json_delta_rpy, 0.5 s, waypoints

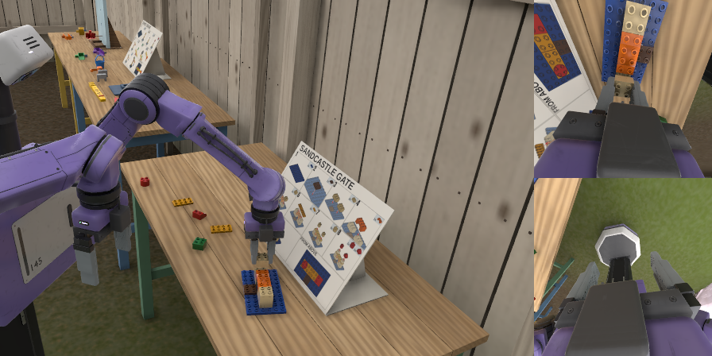R 341 -110 1011, 0 0 -100, 0 -100 0, 94. L 534 250 814, 0 0 -100, -92 -40 0, 30. Base. Camera 779 -699 1551, -22 86 -46, 96 28 6

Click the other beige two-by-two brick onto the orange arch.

{"right": {"position": {"x": 0.0, "y": 0.2, "z": 0.0}}, "left": {"position": {"x": -1.2, "y": 2.0, "z": -17.1}, "grip": 0.00}}
